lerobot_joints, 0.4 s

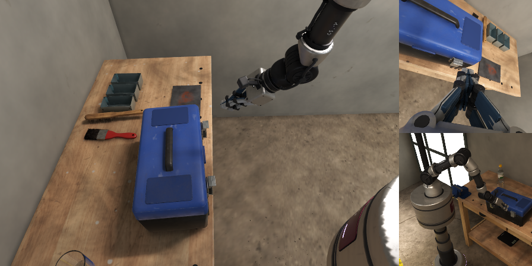R joints 20 53 109 119 31 -6, 604 -83 250, 62 26 -74, 67 -66 33, 0. Torso joints 355. Camera 230 363 807, 49 -41 -77, -69 -72 -6
{"j1.pos": 19.8, "j2.pos": 53.4, "j3.pos": 108.8, "j4.pos": 118.5, "j5.pos": 31.2, "j6.pos": -6.4, "grip.pos": 0, "t1.pos": 355.0}

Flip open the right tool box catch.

{"j1.pos": 14.2, "j2.pos": 58.3, "j3.pos": 102.8, "j4.pos": 129.8, "j5.pos": 22.7, "j6.pos": -17.2, "grip.pos": 0, "t1.pos": 355.0}
